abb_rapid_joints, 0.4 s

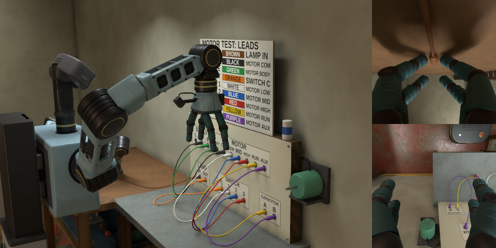R joints 18 135 4 94 -43 108 96, 320 -418 384, 0 0 -100, 0 100 0, 112, tips 19 -66 131, 19 66 131, -19 66 131, -19 -66 131. L joints 65 85 -85 96 39 -92 27, 380 643 28, -11 76 -64, -99 -14 1, 17, tips 19 17 131, 19 -17 131, -19 -17 131, -19 17 131. Torso joints 626. Base. Camera -304 -1501 691, 45 87 -20, 88 -47 -3
T_ROB_R: MoveAbsJ [18.1,135.4,3.8,93.6,-42.7,108.2,95.5], vmax, fine, tool0;
T_ROB_R: g_MoveTo 111.7;
T_ROB_R: Set_thumb [18.6,-65.9,131.1];
T_ROB_R: Set_index [18.6,65.7,131.2];
T_ROB_R: Set_middle [-18.6,65.7,131.2];
T_ROB_R: Set_ring [-18.6,-65.7,131.2];
T_ROB_L: MoveAbsJ [65.2,85.2,-85.4,96.5,39.5,-91.7,27.4], vmax, fine, tool0;
T_ROB_L: g_MoveTo 17.3;
T_ROB_L: Set_thumb [18.6,16.6,130.9];
T_ROB_L: Set_index [18.6,-16.8,130.7];
T_ROB_L: Set_middle [-18.6,-16.6,131.0];
T_ROB_L: Set_ring [-18.6,16.8,130.8];
Set_torso [626.4];
Set_base [0.0,0.0,0.0];

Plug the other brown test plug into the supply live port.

T_ROB_R: MoveAbsJ [18.0,135.5,3.9,93.6,-42.6,108.2,95.6], vmax, fine, tool0;
T_ROB_L: MoveAbsJ [64.8,85.0,-85.6,95.9,39.4,-91.0,27.7], vmax, fine, tool0;
T_ROB_L: g_MoveTo 0.0;
T_ROB_L: Set_thumb [18.4,6.7,127.7];
T_ROB_L: Set_index [18.6,-2.3,125.5];
T_ROB_L: Set_middle [-18.6,-1.8,125.7];
T_ROB_L: Set_ring [-18.6,2.2,125.5];
Set_base [0.1,-0.2,0.0];
